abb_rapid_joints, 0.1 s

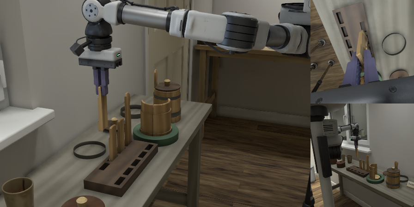R joints -72 101 87 69 -99 -96 93, 740 374 275, 0 0 -100, 100 -1 0, 8. Torso joints 646. Base. Camera 229 1261 613, 34 -87 -35, -93 -37 0
MoveAbsJ [-71.7,100.6,87.4,68.6,-98.9,-96.3,92.7], vmax, fine, tool0;
g_MoveTo 7.8;
Set_torso [645.5];
Set_base [0.0,0.0,0.0];

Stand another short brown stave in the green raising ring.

MoveAbsJ [-73.8,101.7,85.3,75.2,-100.1,-97.4,96.9], vmax, fine, tool0;
g_MoveTo 0.0;
Set_base [-0.2,0.0,0.0];
